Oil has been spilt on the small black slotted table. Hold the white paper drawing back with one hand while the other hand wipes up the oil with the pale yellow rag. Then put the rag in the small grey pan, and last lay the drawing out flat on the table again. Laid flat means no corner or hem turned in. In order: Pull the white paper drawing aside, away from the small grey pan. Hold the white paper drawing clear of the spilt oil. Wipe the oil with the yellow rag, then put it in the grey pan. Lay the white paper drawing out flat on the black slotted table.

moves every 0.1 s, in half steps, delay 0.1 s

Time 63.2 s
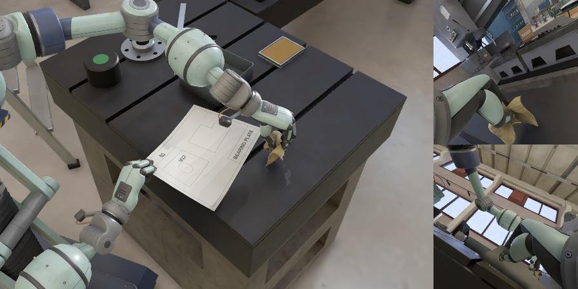C549 R461721419545544578522410538000t515540626i517553626m506544566r490542559e383713311 L544715436525597496405525517002t520469624i521450625m504455624r488456620e448666501

hold
hold
hold
hold
hold
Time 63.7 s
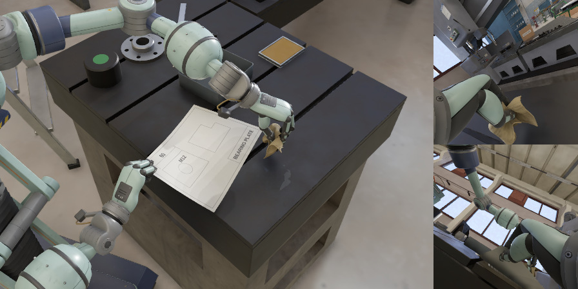C549 R461721419545544578522410538000t515540626i517553626m506544566r490542559e383713311 L544714439525597496405525517002t520469624i521450625m504455624r488456620e446665504

L496498502
hold
hold
hold
hold
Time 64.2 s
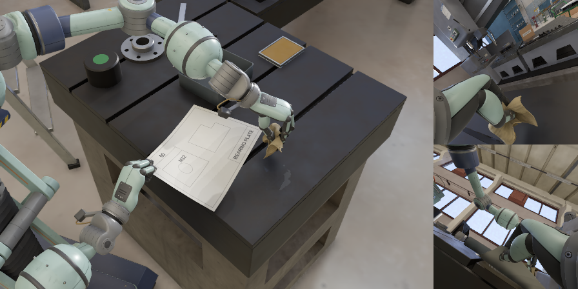C549 R461721419545544578522410538000t515540626i517553626m506544566r490542559e383713311 L544714439525597496405525517002t520469624i521450625m504455624r488456620e446665504

L476488539499494504500
L456478580500486507500
L448472598498484509500
L447472595498484509500
L448472594500484510500
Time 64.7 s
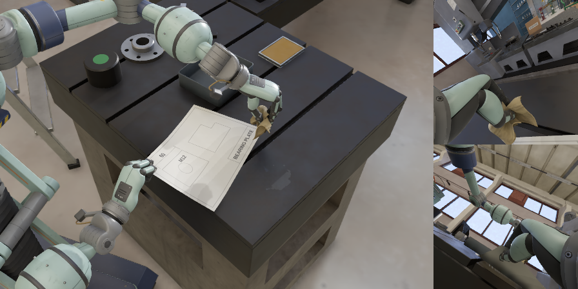C549 R461721420545544578522410538000t515540626i517553626m506544566r490542559e383713311 L535710456520598497402520507002t520469624i521450625m504455624r488456620e440663515

L449474592500484510500
L449476592500486510500
L448478594500486510500
L447482595500484510500
L449486596500484510500
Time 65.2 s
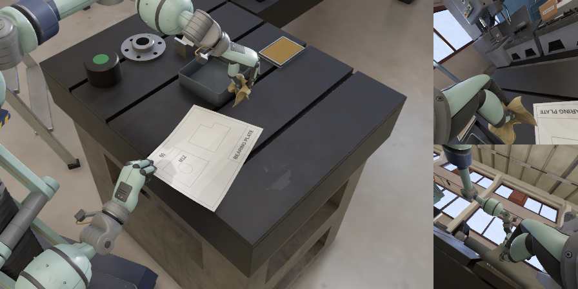C549 R461721419545544578522410538000t515540626i517553626m506544566r490542559e383713311 L522704480512599499401512493002t520469624i521450625m504455624r488456620e424659530

L450490595500484510500
L450496595500484510500
L449498596500484510500
L448502594500484510500
L459518576500486507500
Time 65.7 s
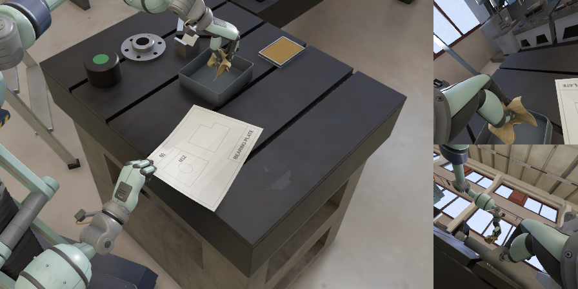C549 R461721419545544578522410538000t515540626i517553626m506544566r490542559e383713311 L508703506503600500402503478002t520469624i521450625m504455624r488456620e407656540

L470538555499490504500
L484556528
L496564509
L499566502502500501500
L497562500
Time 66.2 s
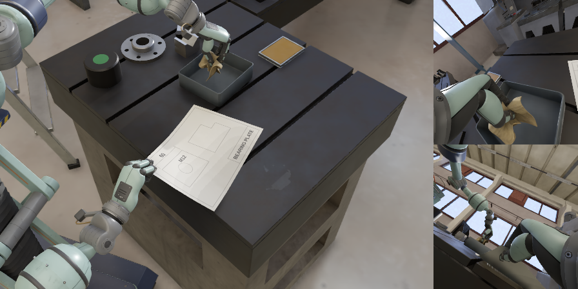C549 R461721419545544578522410538000t515540626i517553626m506544566r490542559e383713311 L503716516500600500404500472002t520469624i521450625m504455624r488456620e400655543

L496538499
hold
hold
L497500500
hold
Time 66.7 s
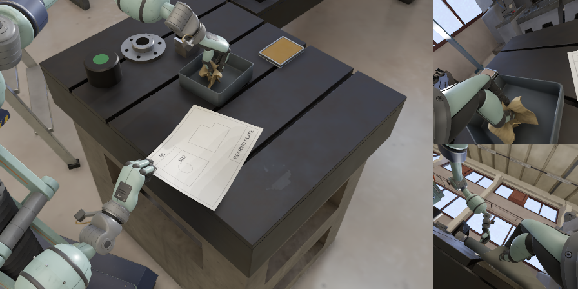C549 R461721419545544578522410538000t515540626i517553626m506544566r490542559e383713311 L502722516500600500404500472002t520469624i521450625m504455624r488456620e402656543

Lt500468487i497522489
Lt498475492i498513494m500501498r499495501
Lt496493499i500493501m500488501r499486501
Lt496505500i500483500m500478501r499475503
Lt496508500i502483500r500481500
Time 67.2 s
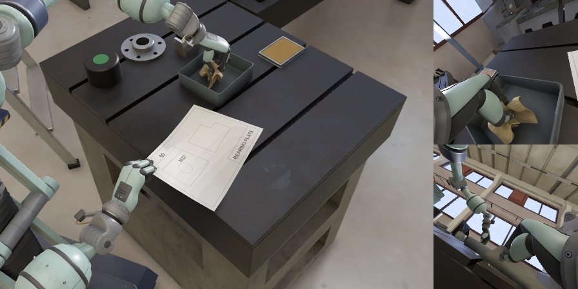C549 R461721419545544578522410538000t515540626i517553626m506544566r490542559e383713311 L502723516500600500404500472006t518467624i520445626m504448625r487447621e402656542

Lt497511501i501483499m500485500r501486499
Li500492499m500494500r500495499
Lt500502500i500499499m500498500r500498500
Lt500499500r500501500
Li500502500
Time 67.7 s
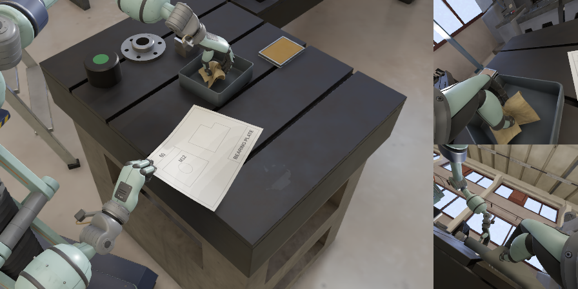C549 R461721419545544578522410538000t515540626i517553626m506544566r490542559e383713311 L502723516500600500404500472033t515477624i521429625m504430625r488429622e402656542

Lt500498500i500499500
Lt501494499i500501500m500502500r500504500
Lt501491498i500503499m500503499r500505500
hold
Li500502500r500503500
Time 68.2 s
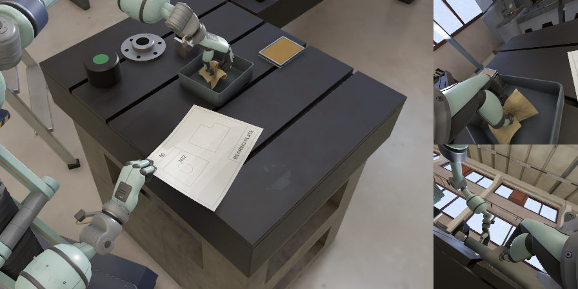C549 R461721419545544578522410538000t515540626i517553626m506544566r490542559e383713311 L502723516500600500404500472023t516470623i521432624m504433625r488433621e402656542

Lt500500501
Lt499502501i500499501m500500501
Lr500501500
Lr500502500
Lm500501500
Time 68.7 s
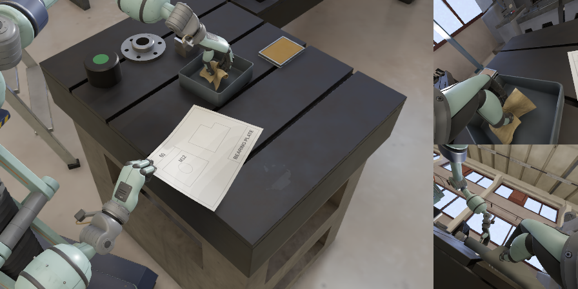C549 R461721419545544578522410538000t515540626i517553626m506544566r490542559e383713311 L502723516500600500404500472023t515470624i521431625m504433625r488435622e402656542

Lt500501500r500502500
L496474502
L496440502
L498418499
L496414495
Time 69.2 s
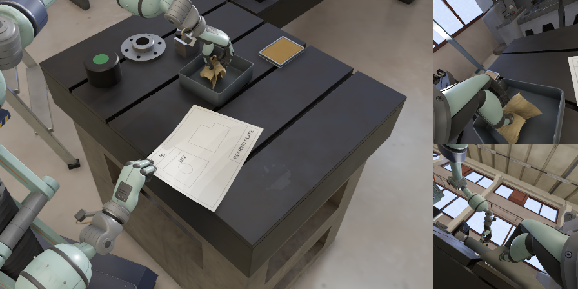C549 R461721419545544578522410538000t515540626i517553626m506544566r490542559e383713311 L502715516500600500404500472024t515472624i521431625m504434625r488438622e400655543

L486430472500502497500
L477452441500504493500
L467476416503506490500
L464496401503508490500t500504501m500497500r500493500
L460506396503510490500
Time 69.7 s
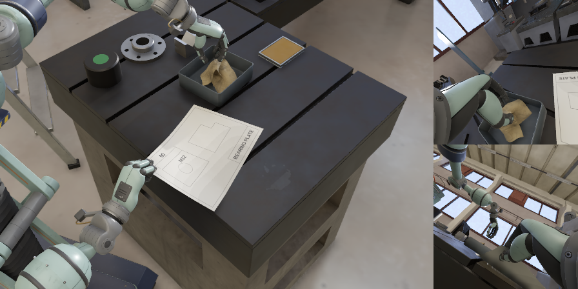C549 R461721419545544578522410538000t515540626i517553626m506544566r490542559e383713311 L498702502506600502403506476024t515472624i521431625m504434625r488438622e399654543

L460510396503510490500r500494500
R497504500497500500500 L459512397501508488500
R497510500496500502500 L458514399501508488500
R496514502495500504500e513490502 L458514399501508488500e575518463
R498516503495500504500 L458516399501508488500
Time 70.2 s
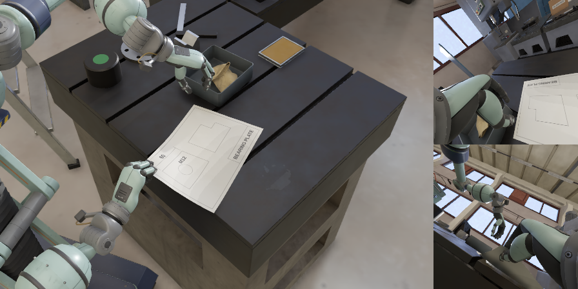C549 R461722419545546577523411540000t515540626i517553626m506544566r490542559e383712311 L488705473516599503403517484029t515475625i521431625m504431625r488431622e407656540

R499516502495500504500 L459514397501508488500
R497516500494500501500 L456520401500508490500
R497512500496500502500 L469512430500504493500
L484504471
L495500496
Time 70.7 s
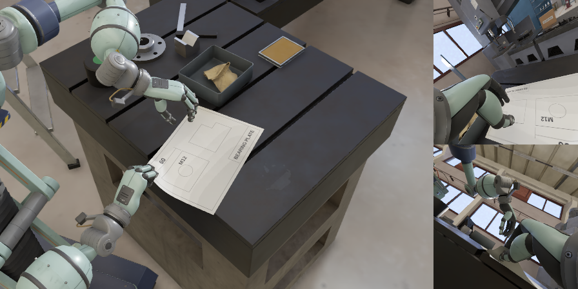C549 R461727419543550575525413543000t515540626i517553626m506544566r490542559e383712311 L480708450526597503404526489029t515475625i521431625m504431625r488431622e425661529

hold
L498500503500502500500
hold
R497500500i501490497
R496502502497500500500t500503499i500498499m500500503r500499502
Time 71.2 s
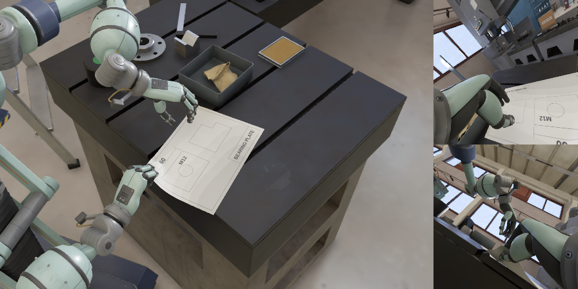C549 R461727419543550575525413543000t515540626i517553626m506544566r490542559e383712311 L480709450526597503404526490029t515475625i521431625m504431625r488431622e426662529

R496504502494500501500t500491499i499510500m500500506r500499505
R498506503495500504500t500485499i498516500m500500506r500499506
R499506502495500504500t501484499i499516499m500500505r500499505
R496506502496500502500t500490499i499509499
R496506502496500502500
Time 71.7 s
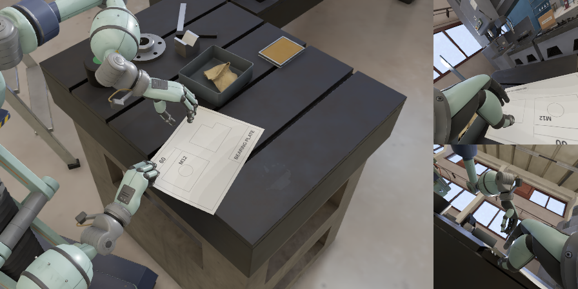C549 R461728419542554573527416547015t515526625i515568625m506544573r490540566e384711310 L480709450526597503404526490029t515475625i521431625m504431625r488431622e426661529

R496508502495500504500
R496504502495500504500
R496502502
L497498500
hold
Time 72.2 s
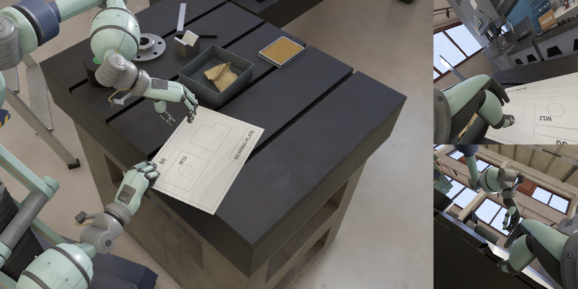C549 R461730419541557571529418549017t515524624i515569625m506543574r490540566e385710310 L480709450526597503404526490029t515475625i521431625m504431625r488431622e426661529

hold
R487500483
R476502465
R472504457
R470504456
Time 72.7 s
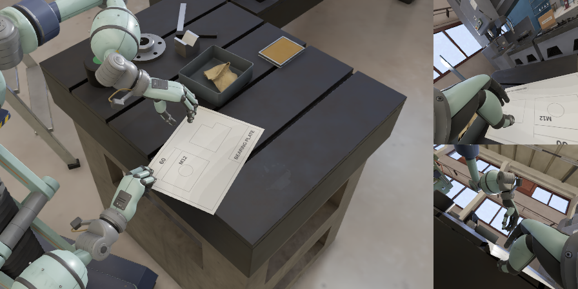C549 R458731415541557571529418550017t515524624i515569625m506543574r490540566e383709307 L480709450526597503404526490029t515475625i521431625m504431625r488431622e426661529

R469502445
R467500433
R466500425
R465500422
R465498422
